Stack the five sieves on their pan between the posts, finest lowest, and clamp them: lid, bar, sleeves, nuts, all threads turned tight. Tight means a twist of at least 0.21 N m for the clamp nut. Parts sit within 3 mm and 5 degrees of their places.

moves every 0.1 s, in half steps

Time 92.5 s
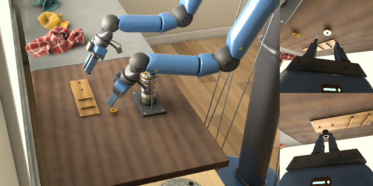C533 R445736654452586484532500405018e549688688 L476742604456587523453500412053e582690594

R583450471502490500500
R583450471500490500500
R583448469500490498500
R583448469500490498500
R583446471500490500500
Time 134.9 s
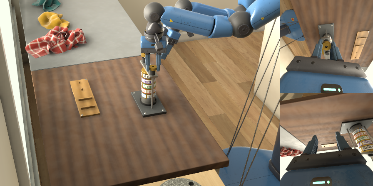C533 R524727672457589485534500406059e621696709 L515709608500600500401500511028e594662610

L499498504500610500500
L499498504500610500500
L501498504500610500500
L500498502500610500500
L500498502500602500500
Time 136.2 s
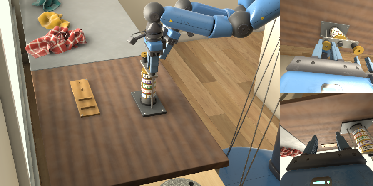C533 R524727672457589485534500406059e621696709 L515709608500600500476500597028e594662610

hold
hold
L502498500500476500500
L502494500500432500500
L502490498500402500500
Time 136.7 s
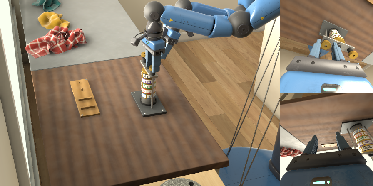C533 R524727672457589485534500406059e621696709 L515709609500600500454500589038e594662610

L500484500500396500500
L500480502500394500500
L499480504500394500500
L499482508500394500500
L498484512500394500500
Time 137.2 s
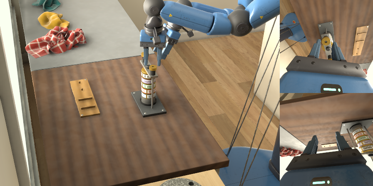C533 R524727672457589485534500406059e621696709 L515704610500600500400500498038e593661610

L494490519502394500500
L493496523502394500500
L492498529500394500500
L490498534500394500500
L490498536500394500500
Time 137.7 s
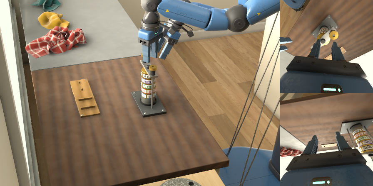C533 R524727672457589485534500406059e621696709 L512703617500600500448500414038e591658613

L490500536500394500500
L489500538500394500500
L488498536502392500500
L490498534502392500500
L490498534500394500500
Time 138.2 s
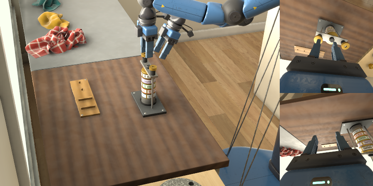C533 R524727672457589485534500406059e621696709 L509702627500600500546500411038e588654618

L492500531500394500500
L493500527500394500500
L495504521500394500500
L496508513500394502500
L497512508500394502500
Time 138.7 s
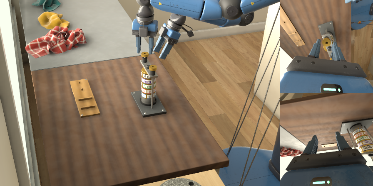C533 R524727672457589485534500406059e621696709 L507704633500600500598500481038e587650622

L499516504500394500500
L500516502502394500500
L500516500500394500500
L502516500500394500500
L500510500500394502500
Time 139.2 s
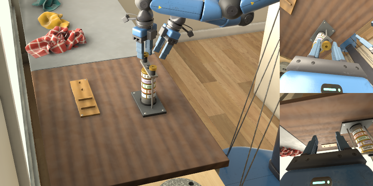C533 R524727672457589485534500406059e621696709 L507709633500600500560500580038e586650622

L500506500500418500500
L500500500500460500500
hold
hold
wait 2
L500500500500500500462
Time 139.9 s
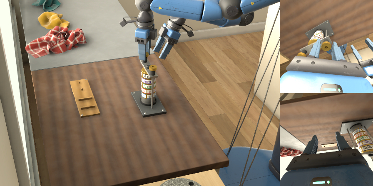C533 R524727672457589485534500406059e621696709 L507709633500600500536500593038e587650622

L502500498500510500500
L502498498500548500500
L500500500500588500500
L500498498500606500500
L500498498500608500500
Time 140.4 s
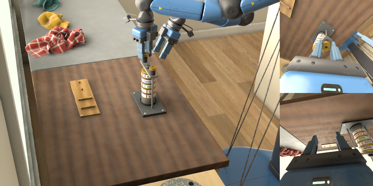C533 R524727672457589485534500406059e621696709 L508709633500600500580500560029e587650622

L500498498500608500500
L498498498500610502500
L498498498500610502500
L498498498500608502500
L498498498500608502500
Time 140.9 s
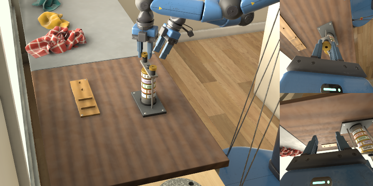C533 R524727672457589485534500406059e621696709 L508709633500600500592500461029e587650622

L498498498500610502500
L498498498500610502500
L498498498500608502500
L496498499500608502500
L496498499500610502500
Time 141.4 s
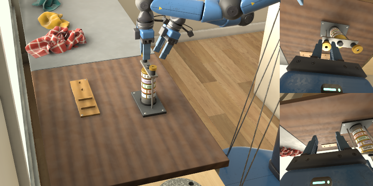C533 R524727672457589485534500406059e621696709 L508709633500600500514500401029e587650622

L496498499500610502500
L496498499500608500500
L496498501502608500500
L496498501502610502500
L496498501502610502500
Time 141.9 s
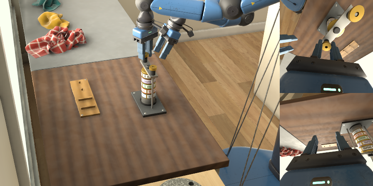C533 R524727672457589485534500406059e621696709 L508709633500600500422500438029e587650622

L498498500500610500500
L498498500500608500500
L498498500500610500500
L498498500500610500500
L498498500500608500500
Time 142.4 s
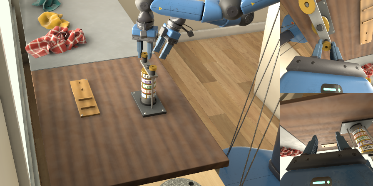C533 R524727672457589485534500406059e621696709 L508709633500600500407500537029e587650622

L498498500500608500500
L498498500500610500500
L500498500500610500500
L500498500500602500500
L500498500500564500500
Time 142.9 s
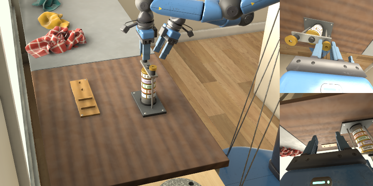C533 R524727672457589485534500406059e621696709 L508709633500600500482500598029e587650622

hold
hold
L500498500500500500500
L500498500500500500510
L500498500500498500509
L500498500500488500500
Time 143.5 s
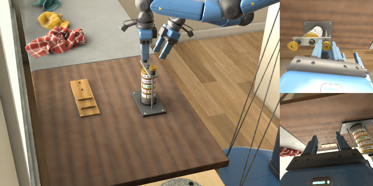C533 R524727672457589485534500406059e621696709 L507709633500600500491500600030e587650622

L500500500500452500500
L502500500500414500500
L502500500500396500500
L502500500500392500500
L500500500500390500500
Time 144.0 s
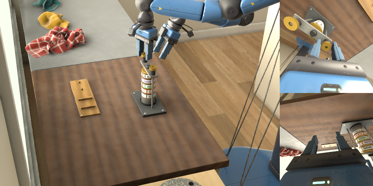C533 R524727672457589485534500406059e621696709 L507709633500600500425500566038e587650622

L500500500500390500500
L500498500500392500500
L502498500500392500500
L500498500500392500500
L500500500502392500500
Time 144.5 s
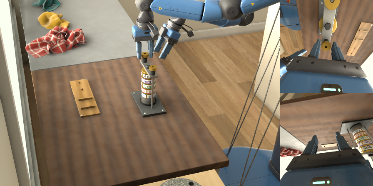C533 R524727672457589485534500406059e621696709 L507709633500600500405500468038e587650622

L500500502502392500500
L502500500500390500500
L500498500500392500500
L500498500500392500500
L500498500500392500500
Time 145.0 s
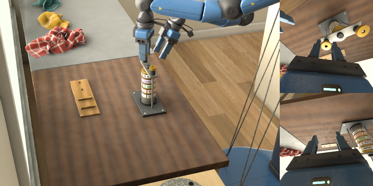C533 R524727672457589485534500406059e621696709 L507709633500600500478500402038e587650622

L502500500500392500500
L502500500502392500500
L500500500502390500500
L500498500500390500500
L500498500500392500500
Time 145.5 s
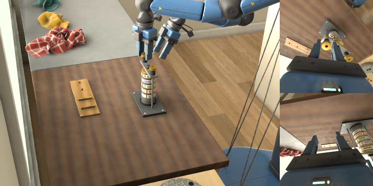C533 R524727672457589485534500406059e621696709 L507709633500600500573500432038e587650622

L500500502500392500500
L500500500500392500500
L502498500500392500500
L502498500502390500500
L500500500502390500500
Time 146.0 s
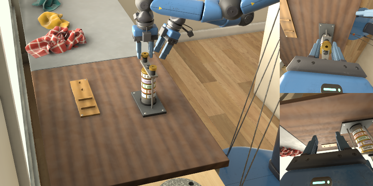C533 R524727672457589485534500406059e621696709 L508709633500600500596500528038e587650622

L500500500500392500500
L500498500500392500500
L500498500500400500462
L500500500500436500500
L500500500500482500500
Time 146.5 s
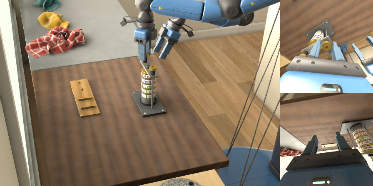C533 R524727672457589485534500406059e621696709 L507709633500600500539500592032e587650622

L502500500500540500500
L500500498500586500500
L500500498498606500500
L500500498498610502500
L500500498500610500500
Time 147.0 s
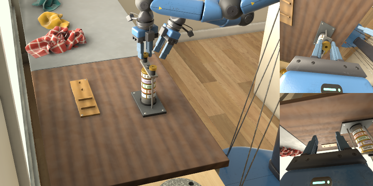C533 R524727672457589485534500406059e621696709 L508709633500600500590500543029e587650622

L500500498500610500500
L500500498500610502500
L498500498500608502500
L498500498500608502500
L498500496500610502500
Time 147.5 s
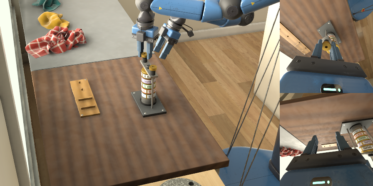C533 R524727672457589485534500406059e621696709 L508709633500600500583500444029e587650622

L498500498500610502500
L496500499500608502500
L496500499500610502500
L496500499500610502500
L496500499500608502500
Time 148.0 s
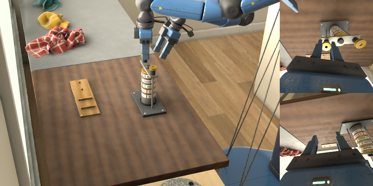C533 R524727672457589485534500406059e621696709 L508709633500600500493500400029e587650622

L496500499500610502500
L496500501500610502500
L496498501500608500500
L496498501502610500500
L496500501502610500500
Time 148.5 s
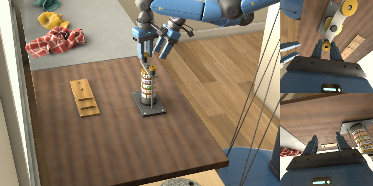C533 R524727672457589485534500406059e621696709 L508709633500600500410500455029e587650622

L498500502500610500500
L498500502500610500500
L498500502500610500500
L498500502500608500500
L500500502500608500500
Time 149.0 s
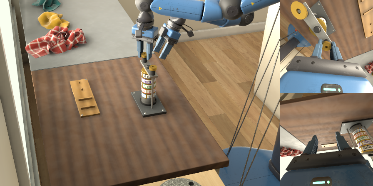C533 R524727672457589485534500406059e621696709 L508709633500600500411500546029e587650622

L500500502500610500500
L500500502500610500500
L500500500500602500500
L500500500500564500500
hold
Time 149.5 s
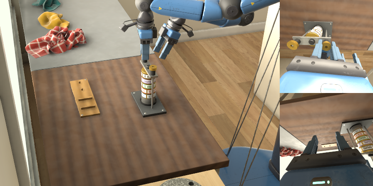C533 R524727672457589485534500406059e621696709 L507709633500600500490500600029e587650622

hold
hold
L500498500500498500510
L500498500500488500509
L500498500500450500500
L500498500500412500500
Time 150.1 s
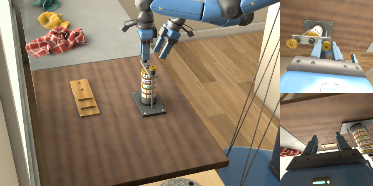C533 R524727672457589485534500406059e621696709 L507709633500600500483500598033e587650622

L502500500500396500500
L502500500500392500500
L500500500500392500500
L500498500500392500500
L500498500500392500500
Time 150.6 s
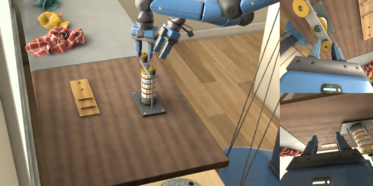C533 R524727672457589485534500406059e621696709 L507709633500600500404500530038e587650622

L500500500500392500500
L500500500500390500500
L502500500502390500500
L502498500502392500500
L502498500500392500500
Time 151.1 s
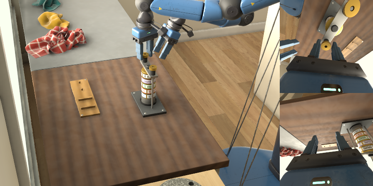C533 R524727672457589485534500406059e621696709 L507709633500600500426500433038e587650622

L500498500500392500500
L500500502500392500500
L500500500500392500500
L500498500500392500500
L500498500500392500500
